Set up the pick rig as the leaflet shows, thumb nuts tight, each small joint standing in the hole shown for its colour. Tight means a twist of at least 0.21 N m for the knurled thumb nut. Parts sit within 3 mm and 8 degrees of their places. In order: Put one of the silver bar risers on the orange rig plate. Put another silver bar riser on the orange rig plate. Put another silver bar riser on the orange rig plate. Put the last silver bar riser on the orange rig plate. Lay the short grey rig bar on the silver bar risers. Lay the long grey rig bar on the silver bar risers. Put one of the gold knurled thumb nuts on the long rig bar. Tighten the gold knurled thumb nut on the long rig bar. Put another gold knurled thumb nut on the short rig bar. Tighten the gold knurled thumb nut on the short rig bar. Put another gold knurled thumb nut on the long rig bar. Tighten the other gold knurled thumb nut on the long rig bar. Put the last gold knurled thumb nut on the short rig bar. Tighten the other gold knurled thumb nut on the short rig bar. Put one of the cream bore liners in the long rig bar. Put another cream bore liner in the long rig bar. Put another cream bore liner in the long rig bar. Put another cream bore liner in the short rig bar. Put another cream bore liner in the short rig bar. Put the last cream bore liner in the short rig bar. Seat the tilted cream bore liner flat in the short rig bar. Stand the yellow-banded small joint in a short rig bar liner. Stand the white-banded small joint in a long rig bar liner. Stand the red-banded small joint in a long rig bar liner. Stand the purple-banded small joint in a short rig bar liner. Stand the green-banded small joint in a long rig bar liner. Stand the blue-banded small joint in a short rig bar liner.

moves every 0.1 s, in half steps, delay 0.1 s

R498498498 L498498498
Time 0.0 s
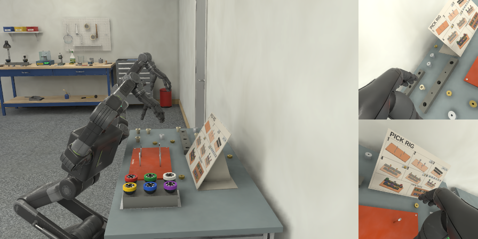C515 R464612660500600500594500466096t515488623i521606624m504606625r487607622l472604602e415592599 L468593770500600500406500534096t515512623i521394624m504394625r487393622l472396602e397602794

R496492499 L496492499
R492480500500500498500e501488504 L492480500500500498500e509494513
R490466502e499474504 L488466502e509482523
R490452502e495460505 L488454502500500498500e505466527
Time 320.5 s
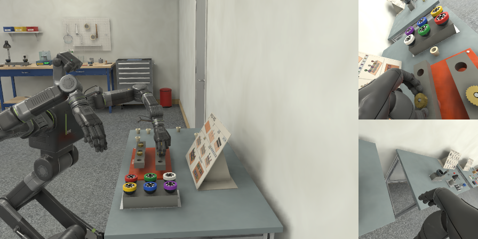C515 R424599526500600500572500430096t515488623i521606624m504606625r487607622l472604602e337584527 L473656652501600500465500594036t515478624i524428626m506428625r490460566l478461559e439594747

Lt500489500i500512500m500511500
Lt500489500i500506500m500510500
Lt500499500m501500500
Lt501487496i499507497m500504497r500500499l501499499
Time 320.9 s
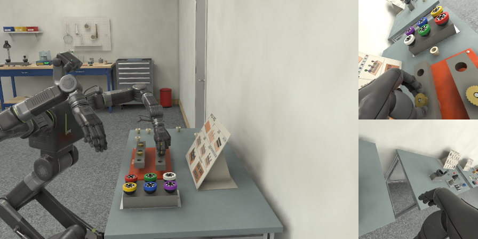C515 R424599526500600500572500430096t515488623i521606624m504606625r487607622l472604602e337584527 L473656652501600500465500594025t515475625i524436626m507434626r490460566l478461559e439593747

Lt502475491i498513495m499510494r500500497l501499497
Lt503467487i497517494m499515493
Lr500500497l501500497
L498496502500508500500t503468487i497517494m500515494r500500497l500500498
L500496502500516500500i498517494l500500498
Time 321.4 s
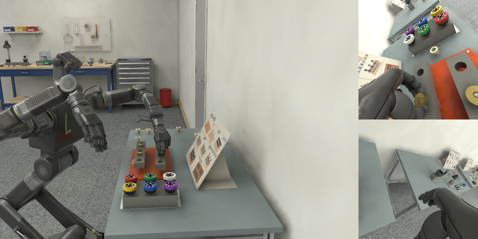C515 R424599526500600500572500430096t515488623i521606624m504606625r487607622l472604602e337584527 L473656652501600500465500594021t516472624i523437626m506435624r490460562l479460556e439594747

L500498502498522500500r500500497l500500498
L498498502498522500500
L498498502500522500500t500468487r500499497l500499498
L498498500500524500500
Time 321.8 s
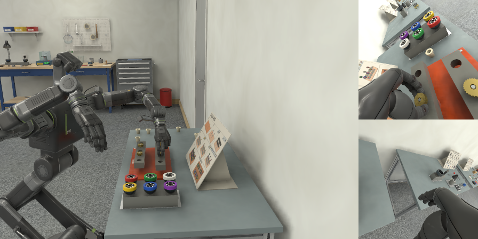C515 R424599526500600500572500430096t515488623i521606624m504606625r487607622l472604602e337584527 L474656652500600500477500597020t518472624i525437626m507436625r490460559l479460554e439596747

L498498500500524500500
L498498500500522500500t497469487r499499498l500499498
L498498500500522500500
L498496502500522500500
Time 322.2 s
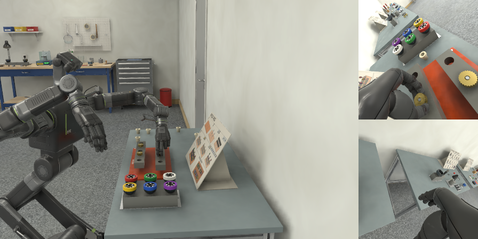C515 R424598526500600500572500430096t515488623i521606624m504606625r487607622l472604602e337584527 L473656652500600500493500600020t520472624i525438625m506436625r490459557l478459552e440599745

L500496502500518500500t495469487r500498499e504502489
L500498502500512500500
L498498502500508500500t493470487
L498498502500508500500
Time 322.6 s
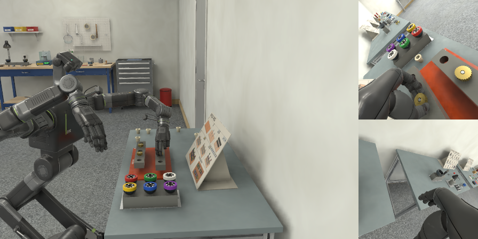C515 R424598526500600500572500430096t515488623i521606624m504606625r487607622l472604602e336584527 L473656652500600500505500600019t522471624i524438625m506437625r490457556l478459551e441600744

L498498502500510500500t491470487
L500496502500510500500
L498498502500498500500
Lt489470487
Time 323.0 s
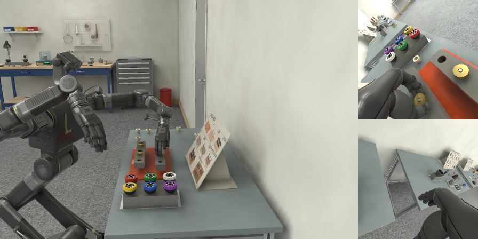C515 R424599526500600500572500430096t515488623i521606624m504606625r487607622l472604602e336584527 L473656652500600500510500599019t522471624i524438625m506437625r490457556l478459551e441601743

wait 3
Lt492478492i498511496m500510496
Lt497494498i499503499m500503499
Lt500501500i500499500m500499500
Lt500501500i500499500m500499500
Lt499501500i500499500m500498500
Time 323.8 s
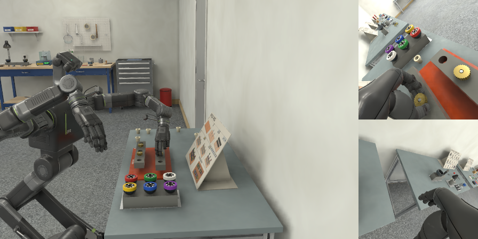C515 R424599526500600500572500430096t515488623i521606624m504606625r487607622l472604602e336584527 L473656652500600500508500600023t522473624i524436626m506435625r490457556l478459551e441600743

Lt499502500i500498500m500498500
Lt497506500i500492500m500494500r500501502l500501501
Lt495507500i500492500m500492500r500502504l500501503
Lt495504500m500495500r500503505l501502506
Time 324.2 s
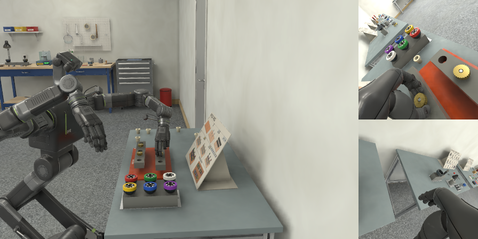C515 R424599526500600500572500430096t515488623i521606624m504606625r487607622l472604602e336584527 L473656652500600500508500600031t521477624i524431626m506431625r490457557l478459551e441601743

Lt496501500r500501506l501501505
Lt498499500
Li499501499r500499503l500500502
Lt499499500r500500502l500500502
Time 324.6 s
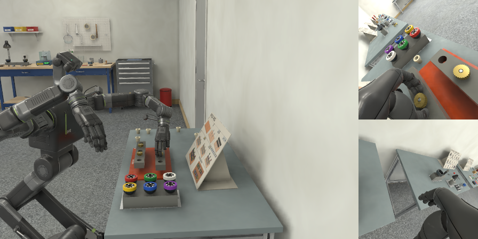C515 R424599526500600500572500430096t515488623i521606624m504606625r487607622l472604602e336584527 L473656652500600500508500600037t516479624i524428625m506427625r490459564l479461557e441601743

Lr500500502
Ll500500502
L498496502r500501501
L498488502r500501501
L498476500t500505500i500495500m500496500
L499456496500494500500t500507500i500492500m500494500
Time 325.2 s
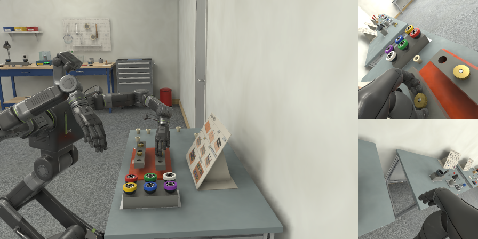C515 R424599526500600500572500430096t515488623i521606624m504606625r487607622l472604602e336584527 L473655652500600500508500600036t515479624i523428625m506427625r490460566l478461560e441600743

L497448484500486500500
L489466455500476500500e507468474
L483494426500468500500e513468453
L480512408500464500500e516470436
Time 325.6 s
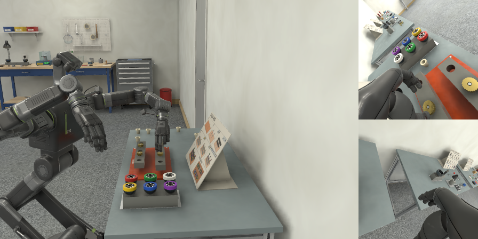C515 R424598526500600500572500430096t515488623i521606624m504606625r487607622l472604602e336584527 L473648648500600500499500600049t515485624i523421625m506421625r490460566l478461560e442595741

L481518406498464498500e515472424
L481522406498462498500
L481522406500462498500
L480524408500462500500
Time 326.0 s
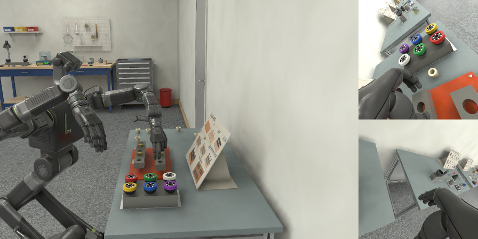C515 R424599526500600500572500430096t515488623i521606624m504606625r487607622l472604602e336584527 L469651628500600500473500596050t515485624i523420625m506421625r490460566l478461560e445589726

L482522412498464498500e499484402
L485518423498470498500
L488514439500474498500
L490508461500482500500
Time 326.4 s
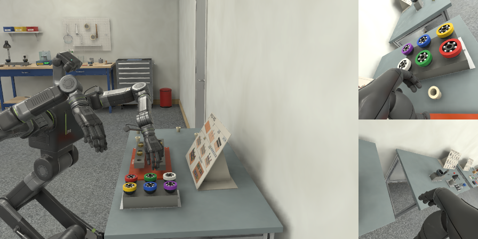C515 R424599526500600500572500430096t515488623i521606624m504606625r487607622l472604602e337584527 L465656608500600500449500586050t515485624i523420625m506421625r490460566l478461560e445587703

L493504477500490500500
hold
L498500498
hold
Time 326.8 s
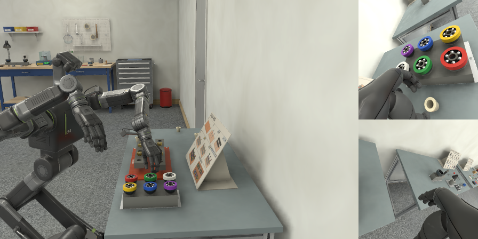C515 R424598526500600500572500430096t515488623i521606624m504606625r487607622l472604602e337584527 L465658603500600500443500582050t515485624i523420625m506421625r490460566l478461560e444587700

hold
L499502504
L499510504
L499524506
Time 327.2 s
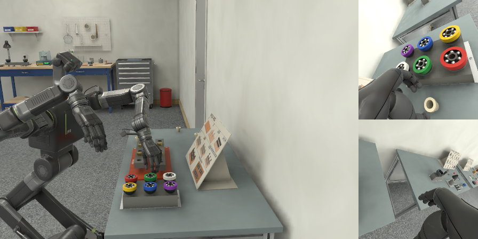C515 R424599526500600500572500430096t515488623i521606624m504606625r487607622l472604602e337584527 L465658603500600500443500582050t515485624i523420625m506421625r490460566l478461560e444588700

L499536504498498500500
L499542504e502522491
L498540502t500496500i500502500m500502500e500518492
L498528502t500491500i500508500m500508500
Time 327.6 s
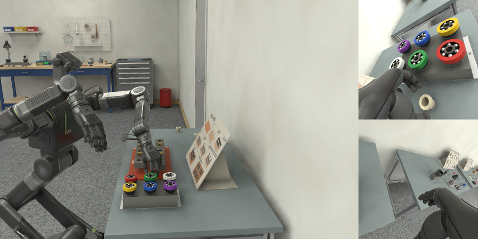C515 R424599526500600500572500430096t515488623i521606624m504606625r487607622l472604602e337584527 L465666604500600500442500582050t515485624i523420625m506421625r490460566l478461560e445592699

L498518502t500488500i500511500m500511500
L498506502t500489500i500511500m500511500
L498500502t500490500i500510500m500510500
Lt500501500i500499501m501500500
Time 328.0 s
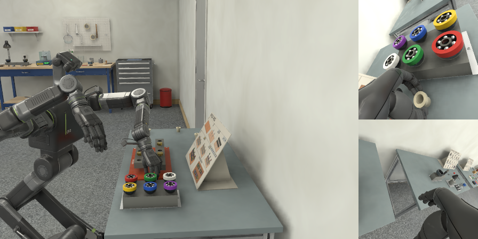C515 R424599526500600500572500430096t515488623i521606624m504606625r487607622l472604602e336584527 L464670604500600500442500582030t515475624i523430625m506431625r490460566l478461560e445593698

Lt501493498i500500499m500502498r500500498l501500498
Lt501486496i499503499m500505497r500500497
Lt501484495i499505498m500507497l501500497
L500496502t501484496i499508498m500510497r500500497
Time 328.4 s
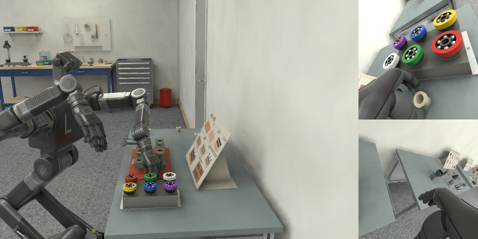C515 R424599526500600500572500430096t515488623i521606624m504606625r487607622l472604602e336584527 L464670604500600500442500582028t516474624i524431625m506431625r490460564l479461558e445594698

L498488502t501485496r500500497l501500497
L498474502500500498500r500500497
L498452502500494498500t500490498i499505499m500507498r500500497l500500498
L501432506500486500500r500500497l500500498
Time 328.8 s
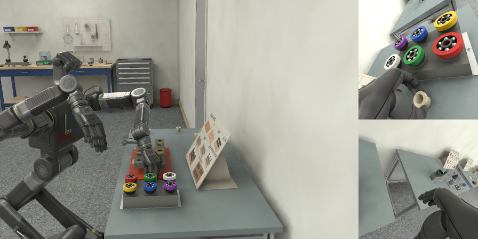C515 R424599526500600500572500430096t515488623i521606624m504606625r487607622l472604602e336584527 L465667604501600500442501581027t516473624i524432625m506432625r490460560l479461555e445591699

L503414516500478500500l500500498e491444506
L507402527500472500500r500499498l500499498e489436514
Re502502500 L516410552500468500500t501488497e488438533
L527428574500466500500t501487497l500499499
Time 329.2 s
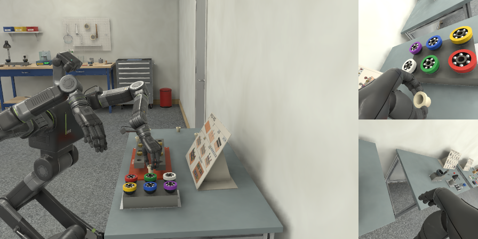C515 R424599526500600500572500430096t515488623i521606624m504606625r487607622l472604602e337584527 L465652606501600500431501573027t515474624i523432625m507432625r491460558l479460553e443582701

L535458593500466500500t501485496i500505499m499508498r499499499l500499499
L536486599500468502500t501484496i500506499
L531514584502472502500m499509497r499499499l500499499e500500551
L522530559502478500500i499507499r500498499e501506526
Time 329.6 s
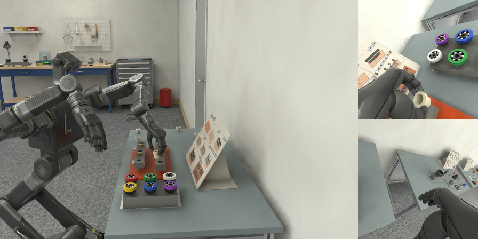C515 R424598526500600500572500430096t515488623i521606624m504606625r487607622l472604602e337584527 L473642626500600499414501552027t515474624i524432625m506432625r490459557l478459551e442575717

L511534533502484500500t501486497i499506499m500508497e502506508
L503526514500490500500t500490498i499504499m500507498
L499512504
Lm500506498
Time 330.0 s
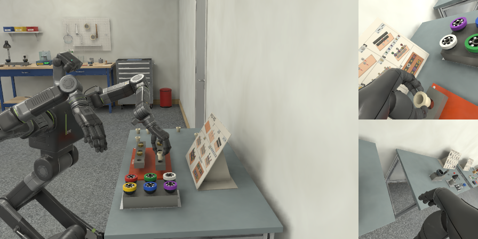C515 R424599526500600501572500430096t515488623i521606624m504606625r487607622l472604602e337584527 L475649631500600500410500543027t515474624i524432625m506432625r490457556l478458551e442577718

hold
hold
hold
L498502500
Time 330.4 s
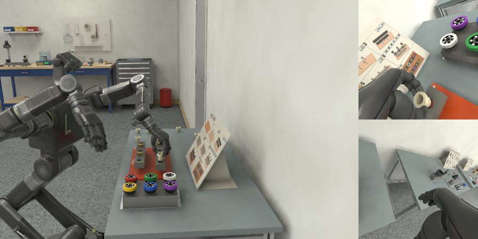C515 R424599526500600500572500430096t515488623i521606624m504606625r487607622l472604602e337584527 L475649632500600500410500543027t515474624i523432625m506432625r490457556l478458551e442577718

L496508503
L496510503500500502500
L499508504
L498506502
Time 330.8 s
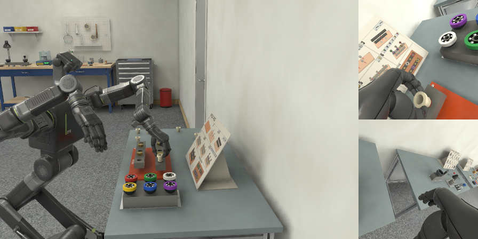C515 R424599526500600500572500430096t515488623i521606624m504606625r487607622l472604602e337584527 L475651632500600500410499543027t515474624i523432625m506432625r490457556l478458551e443578718

L498508502
L498508502
L498508502
L498508502
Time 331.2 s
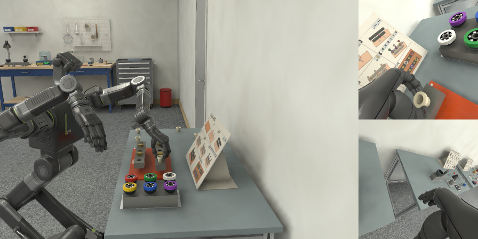C515 R424599526500600500572500430096t515488623i521606624m504606625r487607622l472604602e337584527 L475653632499600500410499543027t515474624i523432625m506432625r490457556l478458551e443579718

L498508502
L498508502
L498508502
L498508502
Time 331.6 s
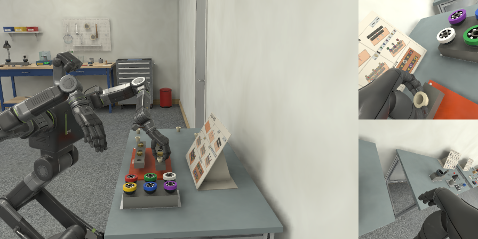C515 R424599526500600500572500430096t515488623i521606624m504606625r487607622l472604602e337584527 L475655632499600500410499543027t515474624i523432625m506432625r490457556l478458551e444580717

L498506502t500491498i500503499m500505498
L500506502t500497500i500501500m500502500
Lt500501500i500499500m500499500
L498502502t500501500i500499500m500499500
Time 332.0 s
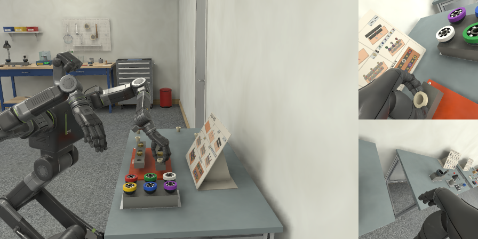C515 R424599526500600500572500430096t515488623i521606624m504606625r487607622l472604602e337584527 L475657632500600500410500543029t515475625i524432625m506431625r490457556l478458551e444581717

Lt500502500i500498500m500498500
Lt500502500i500497500m500497500
Lt500506500i500495500m500494500r500500501l500500501
Lt500508500m500493500r500502504l500502504
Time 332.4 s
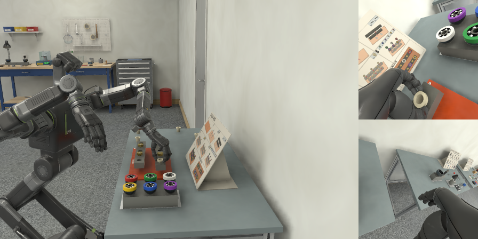C515 R424599526500600500572500430096t515488623i521606624m504606625r487607622l472604602e337584527 L475657632500600500410500543033t515476624i524428625m506428625r490457556l478458551e444581717

Lt500508500m500494500r500501503l500501503
L498500502t500505500r500502506l501502505
L498492502t500501500i500498501m501497501r500501505l500500503
L498480502t500501500i500495501m501496501r500500504l500500503
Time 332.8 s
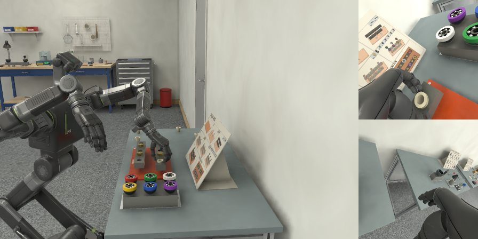C515 R424599526500600500572500430096t515488623i521606624m504606625r487607622l472604602e337584527 L475657632500600500410499543045t515484624i524426625m506423625r490460562l478460556e444581717

L500458510500498498500t500502500i500494500m500497500r500500502l500500502e491472506
L504444522500496498500i500496500m500499500r500500502
L512450553i500499500
L519472586500494500500r500500502l501500501
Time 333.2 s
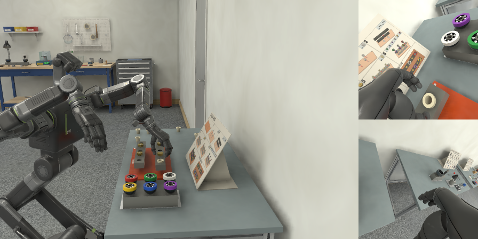C515 R424599526500600500572500430096t515488623i521606624m504606625r487607622l472604602e337584527 L476648636501600500409500541050t515486624i524420626m507420626r490460565l478460558e442576723

L525490607500492500500e483500589
L526496611500492500500e477500590
L526498611500492500500l500501501e473504589
L526498609500492500500e470510585
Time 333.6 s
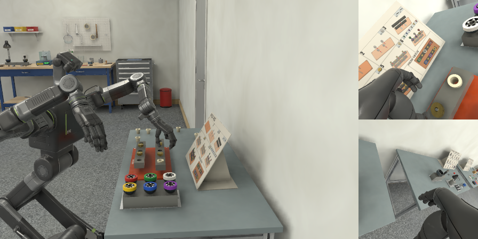C515 R424598526500600500572500430096t515488623i521606624m504606625r487607622l472604602e337584527 L482646659501600500407501536050t515486624i524421626m507421626r490460566l479461559e437576742

L526500611500492502500e466514584
L526498611500492500500e461514581
L526498611500492500500
L526498611500494500500
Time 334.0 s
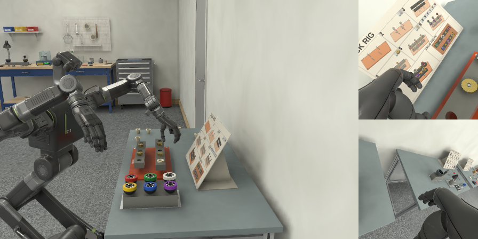C515 R424599526500600500572500430096t515488623i521606624m504606625r487607622l472604602e336584527 L486647678501600500405501531050t515486624i524421626m507421626r490460566l479461560e432579755

L525500613500494500500
L522502612502492500500
L518502611502492500500
L518502613500492500500
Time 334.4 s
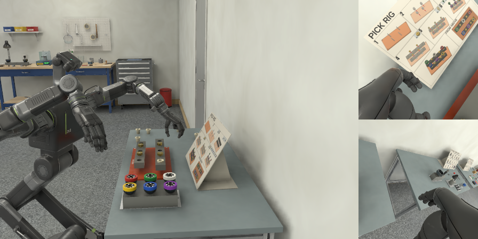C515 R424598526500600500572500430096t515488623i521606624m504606625r487607622l472604602e336584527 L492647704500600500403500526050t515486624i524421626m507421626r490460566l479461560e420586772

L516502611500492500500
L514504613500492500500
L512506612500492500500
L512506612500492500500
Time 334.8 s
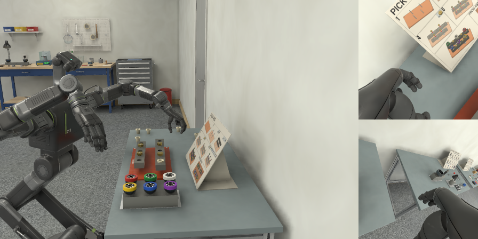C515 R424598526500600500572500430096t515488623i521606624m504606625r487607622l472604602e336584527 L495648727500600500402500520050t515486624i524421626m507421626r490460566l479461560e409593782

L510506612502492500500
L506508611502492500500
L504508611500492500500
L504508611500492500500
